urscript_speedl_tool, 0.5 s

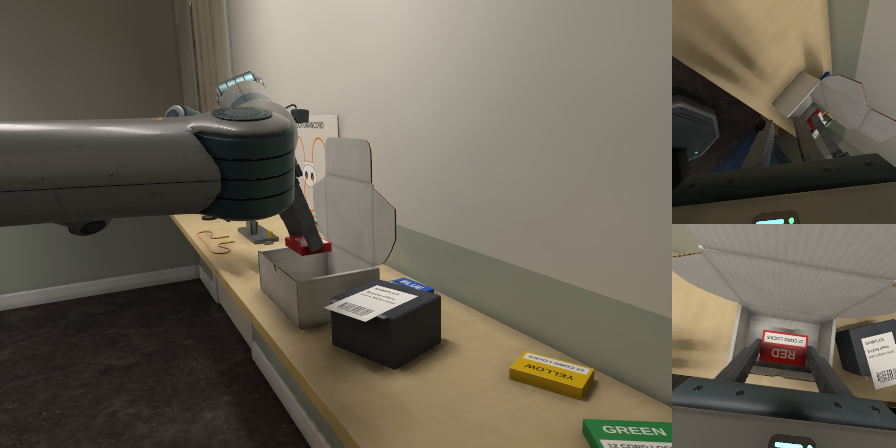R -64 214 876, 33 93 15, 42 0 -91, 82. L -218 186 1037, 49 69 -54, 83 -56 4, 36. Base. Camera 336, -1 21 98, 100 4 0

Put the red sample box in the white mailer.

speedl(in_tool([0.000, 0.000, 0.000, 0.00, 0.00, 0.00]), a=5) # right
rq_move(104) # right
speedl(in_tool([0.003, 0.008, 0.017, 0.23, 0.33, 0.60]), a=5) # left
rq_move(183) # left
set_base([0.000, 0.000, 0.000])
